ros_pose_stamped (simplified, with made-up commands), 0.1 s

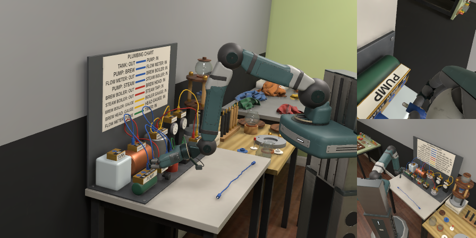R 622 -197 131, 53 -78 -34, 80 59 -11, 1, tips 17 34 106, 19 56 109, 7 45 63. Base. Camera 965 1376 777, -26 -93 -27, -97 25 6
pose: {position: {x: 0.6219, y: -0.1972, z: 0.1314}, orientation: {x: 0.340, y: 0.743, z: -0.298, w: 0.493}}
gripper: {position: 0.0011}
thumb: {thumb_x: 0.0167, thumb_y: 0.0341, thumb_z: 0.1063}
index: {index_x: 0.0187, index_y: 0.0559, index_z: 0.1085}
middle: {middle_x: 0.0067, middle_y: 0.0445, middle_z: 0.0630}
base: {forward: 0.0000, left: 0.0000, turn_left: 0.000}

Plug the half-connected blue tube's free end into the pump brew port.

pose: {position: {x: 0.6501, y: -0.2112, z: 0.1262}, orientation: {x: 0.344, y: 0.741, z: -0.298, w: 0.494}}
gripper: {position: 0.0000}
thumb: {thumb_x: 0.0201, thumb_y: 0.0528, thumb_z: 0.0949}
index: {index_x: 0.0232, index_y: 0.0353, index_z: 0.0930}
middle: {middle_x: 0.0067, middle_y: 0.0446, middle_z: 0.0632}
